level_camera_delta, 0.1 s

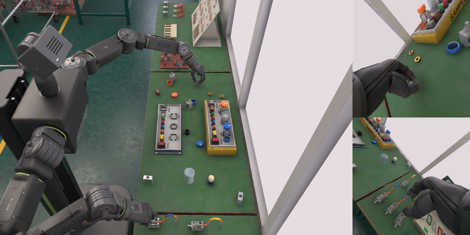R -102 899 398, 0 100 0, 97 0 24, 28, tips 12 19 104, 20 59 106, 5 60 105, -8 34 55, -18 33 50. L 123 1054 1244, 0 100 0, -93 0 36, 12, tips 14 -27 104, 19 -52 105, 6 -51 105, -8 -34 51, -18 -33 46. Base. Camera 1090, 0 74 68, 100 -1 0

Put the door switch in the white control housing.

R500500500500500500501t500500500i500500500m500500500r500500500l500500500 L500488499500500500489t502477490i499511496m499512494r500500498l500500498 B500500500
